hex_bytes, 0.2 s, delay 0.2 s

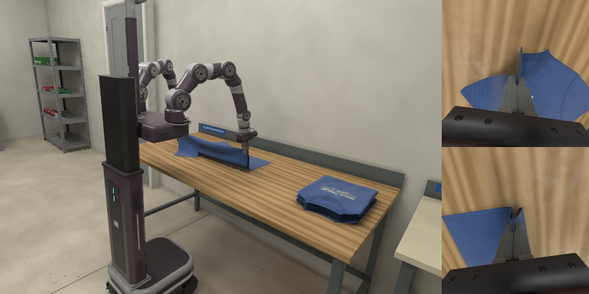R 165 487 1521, 12 99 6, -68 13 -72, 5. L -288 486 1948, 6 99 12, 68 -13 72, 4. Base. Camera 617, 1 29 96, 100 -4 0

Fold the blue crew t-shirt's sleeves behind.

80A71272684C80A805FFF80C8EE7217B58107FFFF2800800800
